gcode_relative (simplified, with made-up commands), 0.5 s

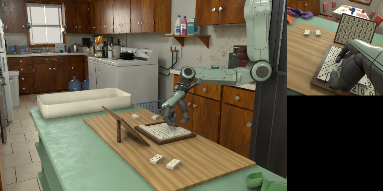R 436 76 55, -13 39 -91, 97 26 -3, 16, tips 22 31 129, 23 81 131, 8 52 89, -13 49 79. Camera 816 1125 446, -20 -95 -22, -98 21 0

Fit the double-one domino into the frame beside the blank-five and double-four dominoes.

G91 G1 X35.3 Y64.7 Z10.1 A-5.4 B0.8 C-14.9 S16.4
M100 (ring) -0.1 0.3 1.2
